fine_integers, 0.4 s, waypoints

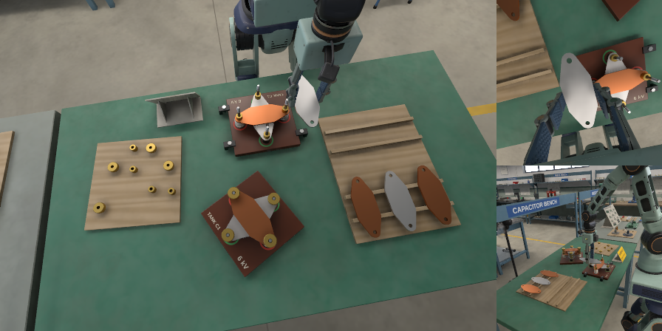R 389 -33 143, 0 0 -100, -1 -100 0, 57. Base. Camera 696 -217 602, -33 3 -94, 17 98 -3
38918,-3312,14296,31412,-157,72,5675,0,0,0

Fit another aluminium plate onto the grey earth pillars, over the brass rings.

36309,-12779,13206,31414,-164,64,4763,-2,-28,-2
